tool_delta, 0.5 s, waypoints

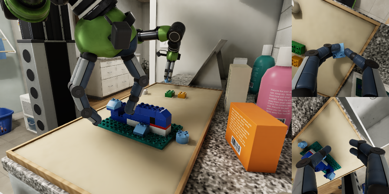R -56 107 268, 0 100 0, -88 0 -48, 43, tips 0 -31 145, 12 29 147, -12 30 146. L 119 183 925, -17 98 -6, 18 9 98, 16, tips 0 17 144, 12 -8 143, -12 -25 147. Base. Camera 251, 0 30 95, 100 0 0

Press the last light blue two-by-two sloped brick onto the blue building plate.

R500500500500500500501t500500500i500500500m500500500 L533382491490498578486t500493498i500498501m500518494 B500500500
